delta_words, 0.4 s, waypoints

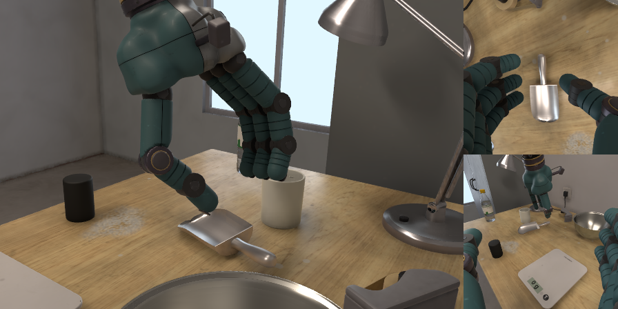R -435 80 434, 96 7 28, 28 3 -96, 202, tips 0 -119 232, 37 116 235, 0 116 235, -37 116 235. L 7 196 544, 41 91 -5, -78 33 -53, 64, tips 0 47 232, 37 -45 234, 0 -45 235, -37 -45 234. Camera 340, 1 29 96, 100 -3 0

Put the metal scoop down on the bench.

R right 0 tipaway 0 L left 9 up 24 tipleft 1 open 1t500500500i500500500m500500500r500500500
